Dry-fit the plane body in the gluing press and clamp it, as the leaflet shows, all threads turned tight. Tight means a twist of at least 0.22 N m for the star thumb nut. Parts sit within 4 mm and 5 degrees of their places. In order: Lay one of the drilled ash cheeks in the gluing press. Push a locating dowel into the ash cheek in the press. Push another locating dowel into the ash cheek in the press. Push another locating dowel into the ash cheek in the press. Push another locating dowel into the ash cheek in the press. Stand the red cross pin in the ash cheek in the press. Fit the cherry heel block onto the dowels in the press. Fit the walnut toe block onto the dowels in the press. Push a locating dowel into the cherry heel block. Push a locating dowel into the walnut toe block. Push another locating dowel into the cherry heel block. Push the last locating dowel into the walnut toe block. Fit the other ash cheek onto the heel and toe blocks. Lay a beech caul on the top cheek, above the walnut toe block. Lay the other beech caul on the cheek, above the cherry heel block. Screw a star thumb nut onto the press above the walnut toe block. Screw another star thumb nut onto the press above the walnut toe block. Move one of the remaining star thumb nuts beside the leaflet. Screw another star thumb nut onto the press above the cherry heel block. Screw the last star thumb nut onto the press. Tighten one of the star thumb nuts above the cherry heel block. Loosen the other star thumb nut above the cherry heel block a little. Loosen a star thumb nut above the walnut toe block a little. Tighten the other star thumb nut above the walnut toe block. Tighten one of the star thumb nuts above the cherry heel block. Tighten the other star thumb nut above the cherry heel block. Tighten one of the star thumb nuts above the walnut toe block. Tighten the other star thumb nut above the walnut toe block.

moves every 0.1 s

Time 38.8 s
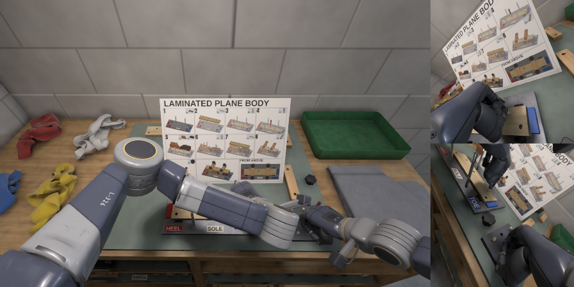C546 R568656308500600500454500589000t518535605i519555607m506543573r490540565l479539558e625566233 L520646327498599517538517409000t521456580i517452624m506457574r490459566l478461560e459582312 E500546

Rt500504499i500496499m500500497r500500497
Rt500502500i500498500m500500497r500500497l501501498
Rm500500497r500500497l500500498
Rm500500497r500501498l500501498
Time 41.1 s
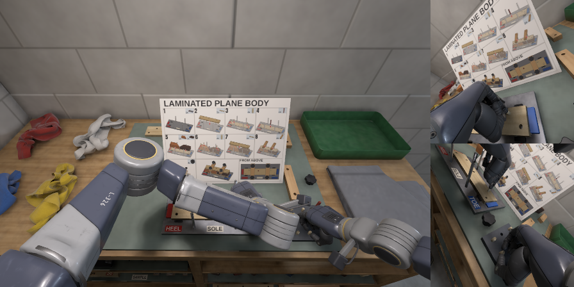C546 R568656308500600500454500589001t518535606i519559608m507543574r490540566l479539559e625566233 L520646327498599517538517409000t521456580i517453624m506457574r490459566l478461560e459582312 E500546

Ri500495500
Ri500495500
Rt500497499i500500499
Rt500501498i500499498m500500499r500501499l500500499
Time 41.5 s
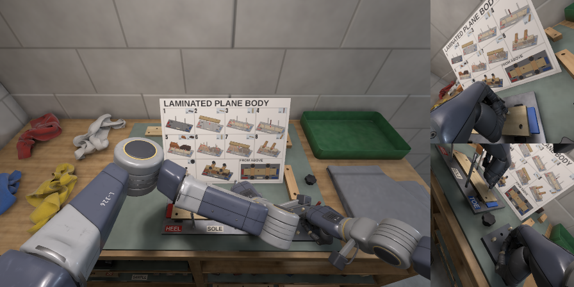C546 R568656308500600500454500589000t518535607i519555608m507543574r490540566l479539559e625566233 L520646327498599517538517409000t521456580i517452624m506457574r490459566l478461560e459582313 E500546

Rt501504497i501497497m500500497r500500497l500500497
Rt501505498i501495498
Ri501495498m500500497r500500497l501500497 Li500502499
Rt500504499m500500497r500500497
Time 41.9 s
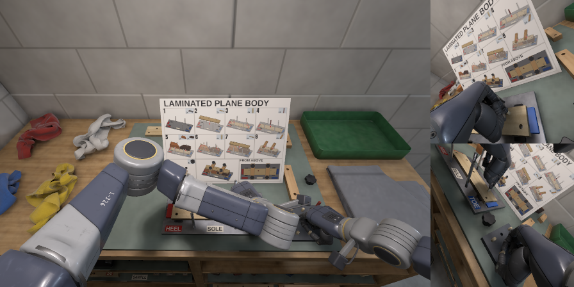C546 R568656308500600500454500589000t518536605i519555607m507544571r491540563l479540556e625566233 L520646327498599517538517409000t521456580i517453624m506457574r490459566l478461560e459582312 E500546

Rt500505498i501495498m500500497l500500498
R500499499m500500497r499500497l500500498 Li500502499
Rm500500497l500500498
Ri501494498m500500497r500501497l500501498
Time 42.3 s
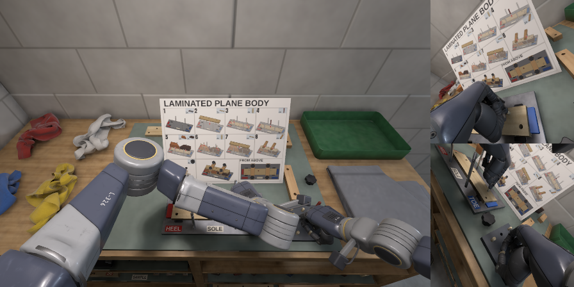C546 R568656308500600500454500589000t518536605i519555607m507544567r490540559l479540554e625566233 L520646327498599517538517409000t521456580i517454624m506457574r490459566l478461560e459582312 E500546

hold
R499499499m500501497l500501498
R499495499t501506498i500495497r500501499
R499491499
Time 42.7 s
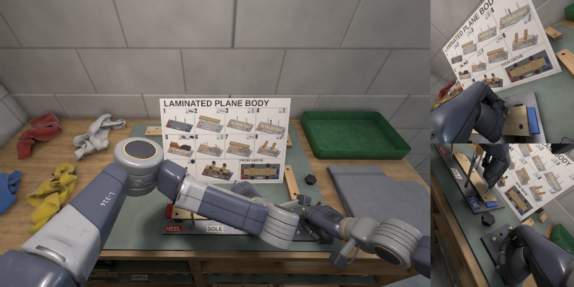C546 R568656308500600500454500589000t518536606i520554608m507544564r491541557l478541552e625565233 L520646327498599517538517409000t521456580i517454624m506457574r490459566l478461560e459582312 E500546

R499486499
R499485499r499501499l500501500
R499489499
R499496499 Li500501500
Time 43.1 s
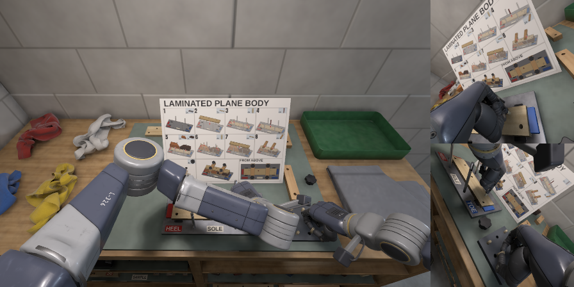C546 R568650308500600500454500589000t518536606i519554608m507545563r490542556l478542551e625559233 L520646327498599517538517409000t521456580i517454624m506457574r490459566l478461560e459582312 E500546

hold
Li500499500
R498499499t501507497i502493496r500501500 L499500497
R490494500t501510495i502491494 L498495497i500499500
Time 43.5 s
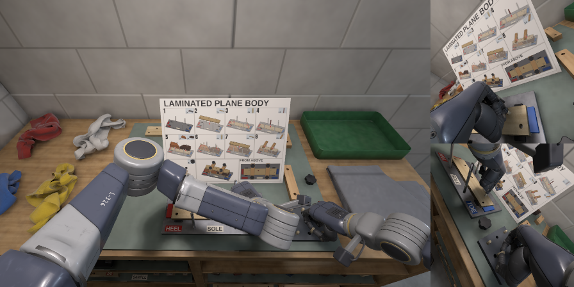C546 R568650308500600500454500589000t518536606i519554608m507545563r490542556l478542551e625560233 L520646326498599517538516409000t521456580i517453624m506457574r490459566l478461560e459582313 E500546

R481488501501501500500i502490494 L495488498i499498500
R469484504502501499500t501511494i501489493 L487484499i499498501
R459483508502501499500 L478483499i500498501
R452488513502501500500t501508496i502492495 L470482500e473487506
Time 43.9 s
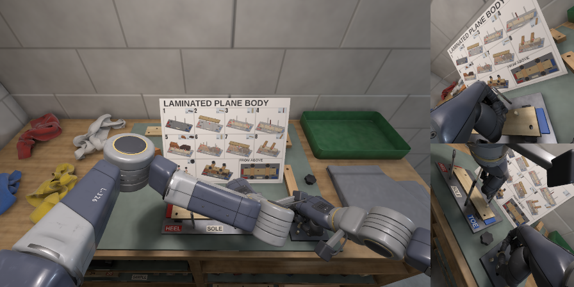C546 R556644310500600502455498589000t518536606i520554608m507545563r490543556l478542551e624572236 L515640326498599517537516409000t521456580i517453624m506457574r490459566l478461560e453580314 E500546

R450494516502502500500t501505498i500495497r500501499 L464480500
R453501517502502500500 L460479500
R458505516502501499500 L459480500e462480501
R465505513502500499500t501505498 L461485499e466473500
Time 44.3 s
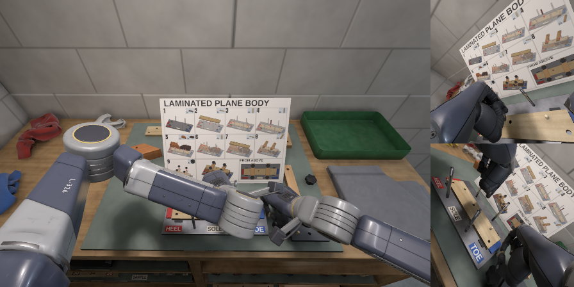C546 R536644317501600505457496590000t518536606i519554608m507545563r490544556l478542551e617593254 L499631326498599517537516409000t521456580i518452625m506457574r490459566l478461560e437572315 E500546

R474505509502500500500 L464489498e468478497
R485507505 L471492498e471488495
R493509502 L479494499e478493495
R498507500 L489497499e489496497
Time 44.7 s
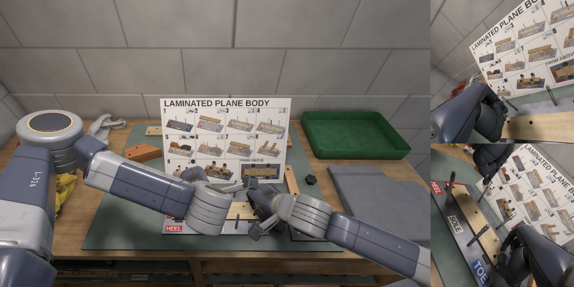C546 R529647321501600506457495590000t518536606i519554608m507545563r490544556l478542551e612600261 L487628326498599517537516409000t521456580i518452625m506457574r490459566l478461560e425566314 E500546

hold
hold
hold
R499499499
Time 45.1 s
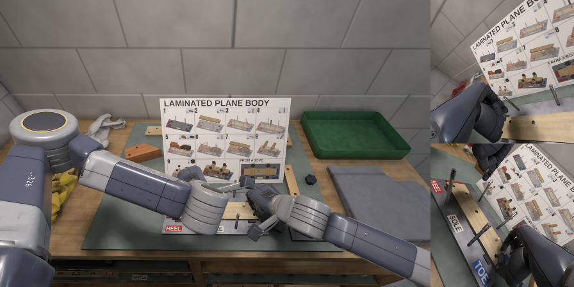C546 R529648321501600506457495590000t518536606i519554608m507545563r490544556l478542551e611600261 L486628326498599516537516409000t521456580i518452625m506457574r490459566l478461560e424565314 E500546

hold
R499500499
R500502499499500500500
R500503499
R500503499
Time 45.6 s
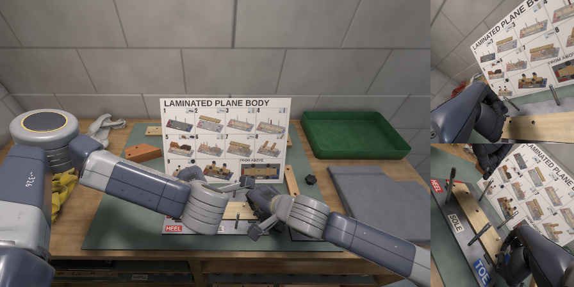C546 R529649321500600505457495590000t518536606i519554608m507545563r490544556l478542551e611600261 L486628326498599516537516409000t521456580i518452625m506457574r490459566l478461560e424565314 E500546

R500504499
R500504499
R500503499
hold
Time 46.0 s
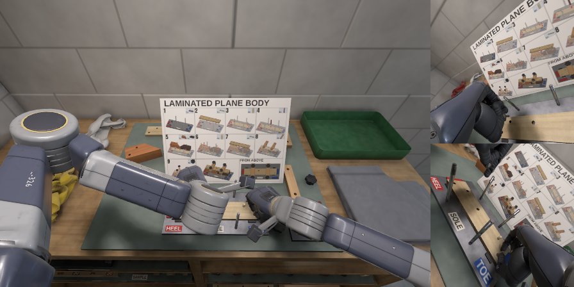C546 R529650321501600505457496590000t518536606i519554608m507545563r490544556l478542551e611601260 L486628326498599516537516409000t521456580i518452625m506457574r490459566l478461560e424565314 E500546

hold
R499501499
R499503499
R499504499i501494497
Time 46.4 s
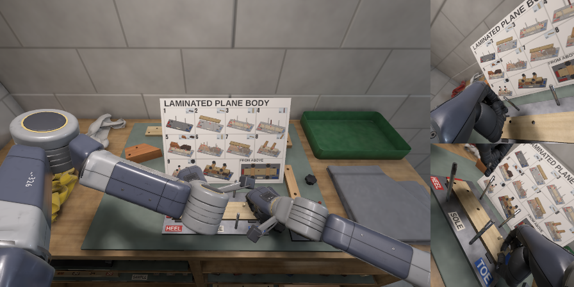C546 R529651321500600505457495590000t518536606i519554608m507545563r490544556l478542551e611601260 L486628326498599516537516409000t521456580i518452625m506457574r490459566l478461560e424565314 E500546

R500505499t501507497i501493496
R500504499t501508497i501492496
Rt501508496i502492495
Rt501509496i502491495
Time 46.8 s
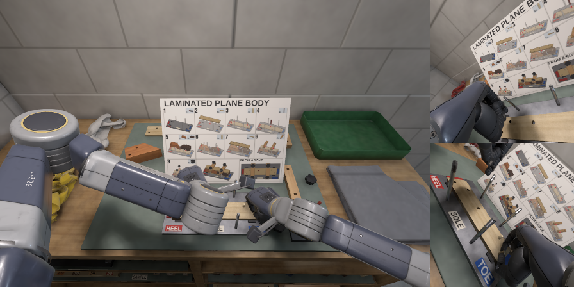C546 R529652321500600505457495590000t518536606i519554608m507545563r490544556l478542551e611601260 L486628326498599516537516409000t521456580i518452625m506457574r490459566l478461560e424565314 E500546

Rt501511495i502490494
Rt501508496i501492495
Rt500503499i499497499
Rt500499500i499501500
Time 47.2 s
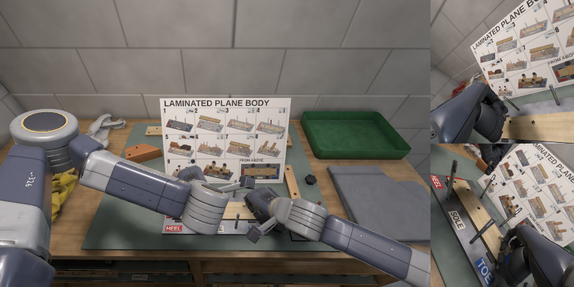C546 R529652321500600505457495590000t518536606i520554608m507545563r490544556l478542551e611601260 L486628326498599516537516409000t521456580i518452625m506457574r490459566l478461560e424565314 E500546

Rt500497500i499502500
Rt501496500i500504500
Rt500495501i499504500
Rt500494501i499509500m500499505r500498503l501498503
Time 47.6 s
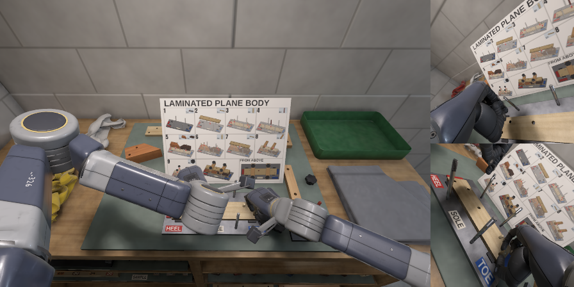C546 R529652321501600505457496590006t518531607i519559608m507545563r490543556l478542551e611602259 L486628326498599516537516409000t521456580i518452625m506457574r490459566l478461560e424565314 E500546

Rt499496500i498507500m500498507r500499503l500499503
Rm500499507r500499505l500498505
Rm499500506r500499503l500499503
R499498499r500497504
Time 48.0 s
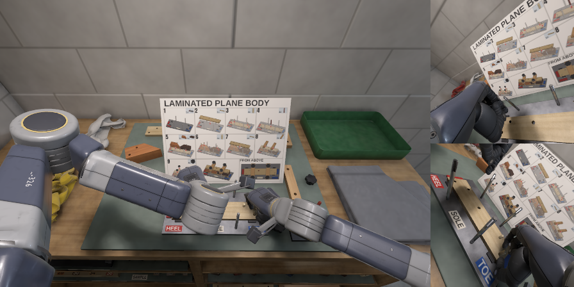C546 R529652321501600505457496590011t517528606i518565608m506543572r490541561l478540556e611602259 L486628326498599516537516409000t521456580i518452625m506457574r490459566l478461560e424565314 E500546

R500491499m500501503r500499504l501500502
R501484498500498499500r500500504 L501499499
R504482496501491499500r500500502e512477505 L509499497500505500500
R508484494502485498500r500500501l500500502e519464502 L519500494500511500500
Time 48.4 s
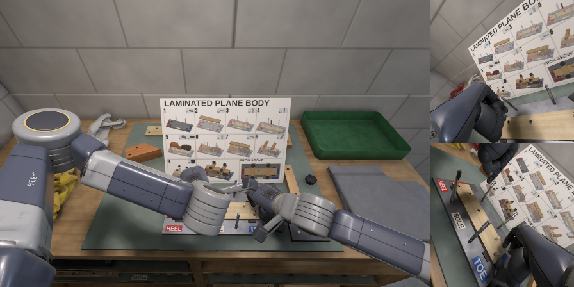C546 R530646320501600506449495586012t517528606i517565608m506544574r490540565l479540558e614597261 L489628326499599516533516407000t521456580i518452625m506457574r490459566l478461560e426565314 E500546

R513483492503478498500r500500501e524448498 L531501492500517500500
R517483489503474497500e524432498 L540502490500522500500
R519489488503473497500 L542504490501522500500
R519495488502473498500 L540507491501519499500e523501503
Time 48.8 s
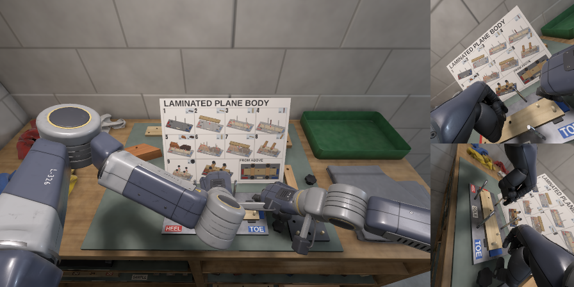C546 R537641316502599511420495560012t517528606i517565608m506544574r490540566l478539560e622570260 L506629322503599517503517401000t521456580i518452625m506457574r490459566l478461560e434564316 E500546

R516499490502478498500 L532508493500515499500e518501502
R513501495502485498500e487439520 L521507496500510499500
R510503496501489499500e490465512 L513506497500506499500
R509504497502491499500e498490500 L511505498500504500500
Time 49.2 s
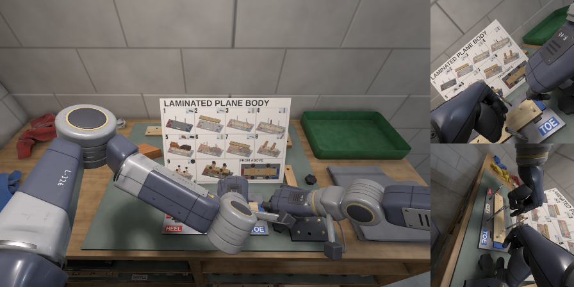C546 R544641314502599514409496541012t517528606i517565608m506544574r490540566l478539560e620544266 L515632320506599516490516402000t521456580i518452625m506457574r490459566l478461560e440565316 E500546

R508505496502491499500e509517484 L512505497500505500500
R509505494501491499500e514533473 L512505497500505499500
R509504494501490499500e512537471 L512505497500505499500
R515508493502484498500e509542468 L516508496500506500500
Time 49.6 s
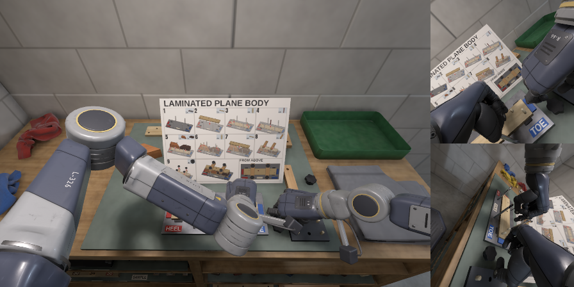C546 R547643312501599517405496530012t517528606i517565608m506544574r490540566l478539560e623554256 L520635320507599515483516403000t521456580i518452625m506457574r490459566l478461560e443566317 E500546

R522512490502477497500 L520511497500507500500
R523512490503476497500 L517512497501506500500
R519511491503480498500 L508512498501504500500
R512511494501487498500 L502508498
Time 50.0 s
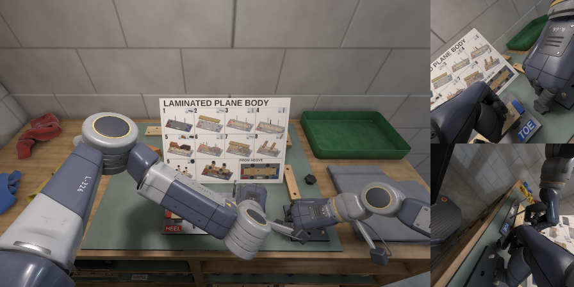C546 R557649309498598521400499496012t517528606i517565608m506544574r490540566l478539560e625568245 L527640319508599515474517405000t521456580i518452625m506457574r490459566l478461560e448569316 E500546

R505511497500494498500
R500508498500497499500
hold
hold
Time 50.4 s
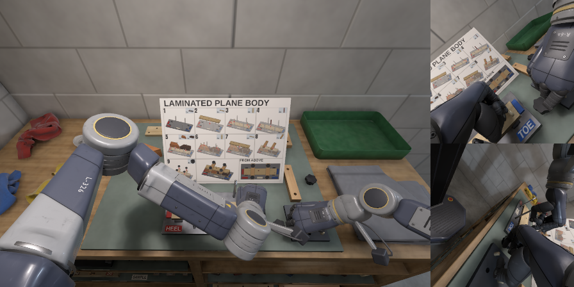C546 R558652308498598520400500491012t517528606i517565608m506544574r490540566l478539560e625570245 L527641319508598515474517405000t521456580i518452625m506457574r490459566l478461560e448570316 E500546

hold
R499503499t500505500i500495500 L500504501
R499508500501501500500e499503502 L500508502e502503500
R499509500i501495500 L500509501e501502500
